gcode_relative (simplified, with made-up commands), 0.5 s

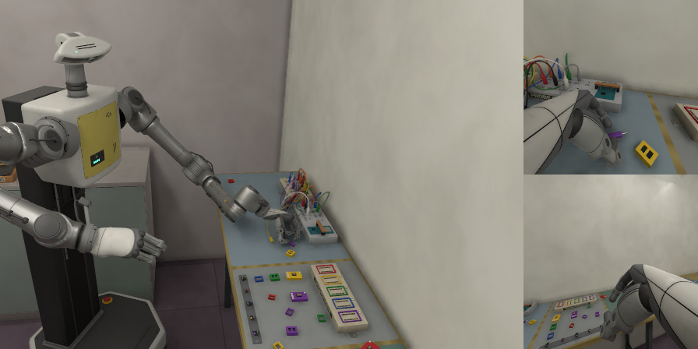R 538 -419 280, 43 60 -67, 90 -22 38, 8, tips 17 33 122, 19 68 124, 7 46 80, -11 44 71. L 787 125 13, 47 -39 -79, -64 -77 0, 9, tips 17 -32 122, 18 -69 124, 7 -47 79, -11 -43 71. Base. Camera 967 -1196 901, -21 88 -42, 97 25 5

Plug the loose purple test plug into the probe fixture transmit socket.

T1 G91 G1 X-0.3 Y0.2 Z0.3 A0.0 B0.0 C0.0 S8.0
T2 G91 G1 X3.6 Y-3.2 Z-9.7 A0.1 B0.1 C-0.5 S9.3
